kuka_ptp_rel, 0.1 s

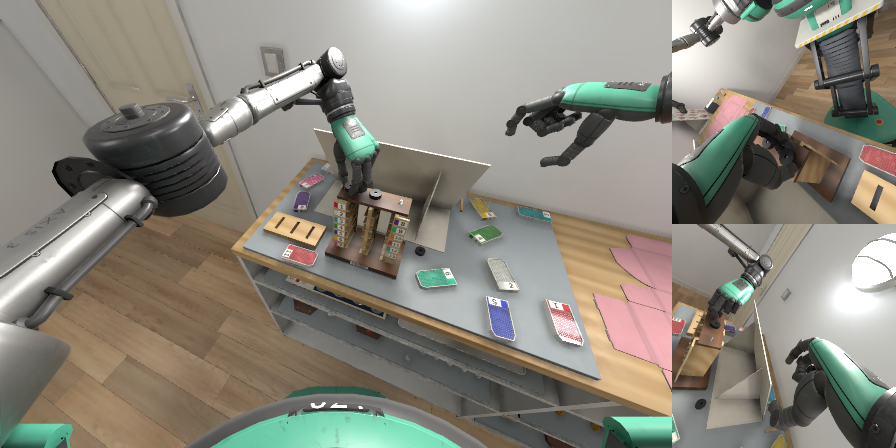R joints 96 93 -81 109 120 -50 -31, 470 -339 340, 28 22 -94, 72 60 35, 41, tips 15 9 117, 15 86 118, 6 44 75, -10 40 66, -22 39 59. L joints 92 -2 -85 33 122 -103 -104, 506 -33 228, 0 -1 -100, 81 59 -1, 19, tips 16 -29 124, 24 -62 125, 7 -64 125, -10 -42 56, -22 -41 51. Torso joints 335. Base. Head 0 45. Camera 101 0 541, 68 0 -74, 0 -100 0

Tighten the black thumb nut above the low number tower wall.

R: PTP_REL {A1 0.01, A2 -0.04, A3 0.02, A4 0.04, A5 -0.08, A6 0.01, A7 0.10}
R: GRIP(41.3)
L: PTP_REL {A1 -0.01, A2 0.30, A3 0.03, A4 0.64, A5 -0.07, A6 0.15, A7 -0.02}
L: GRIP(3.6)
